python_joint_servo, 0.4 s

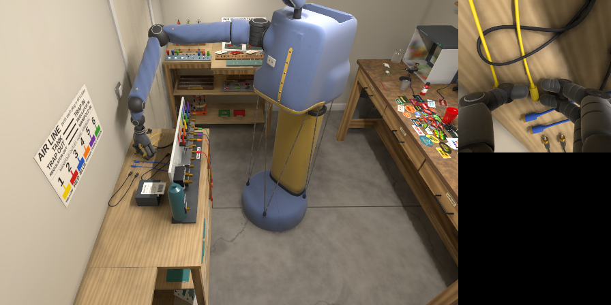R joints 92 41 -125 83 -53 3 27, 852 -376 852, 8 2 -100, -29 96 0, 19, tips 0 -22 158, 15 20 159, -15 20 160. Torso joints 838. Base. Camera 1272 923 2076, -47 -56 -69, -77 64 0
arm.servo_j([1.614, 0.711, -2.182, 1.451, -0.923, 0.056, 0.466])
arm.gripper.move(0.019)
arm.move_thumb(0.000, -0.022, 0.158)
arm.move_index(0.015, 0.020, 0.159)
arm.move_middle(-0.015, 0.020, 0.160)
torso.move(0.838)
base.move(0.000, 0.000, 0.000)

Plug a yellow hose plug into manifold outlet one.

arm.servo_j([1.615, 0.720, -2.182, 1.466, -0.922, 0.046, 0.469])
arm.gripper.move(0.020)
arm.move_index(0.015, 0.022, 0.161)
arm.move_middle(-0.015, 0.021, 0.160)
